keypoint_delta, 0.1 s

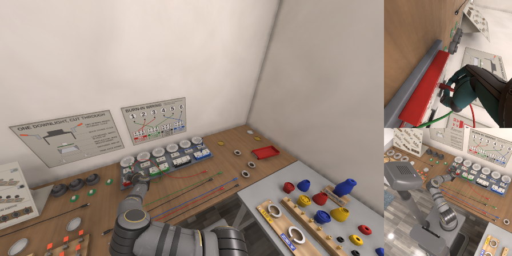R -374 701 509, -12 54 83, -99 -10 -8, 0, tips 13 30 89, 15 47 92, 6 38 52. Base. Camera 757, 0 57 82, 100 0 0

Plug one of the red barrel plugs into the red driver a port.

R501507500501501500501501500t505518489i504482486m500500500 B500500500
